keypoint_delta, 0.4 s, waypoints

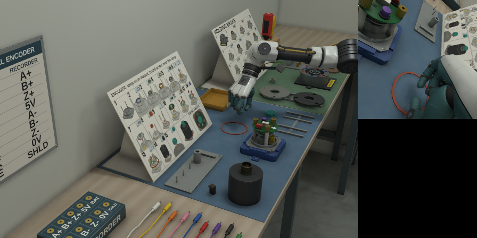R 236 740 1469, 0 100 0, -61 0 -79, 7, tips 17 31 106, 18 63 107, 6 44 74, -10 40 66, -22 39 60. Base. Camera 797, 0 46 89, 100 0 0

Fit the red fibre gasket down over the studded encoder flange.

R496522525500499500499499501t500500499i500500500m500500500r500500500l501500500 B500500500
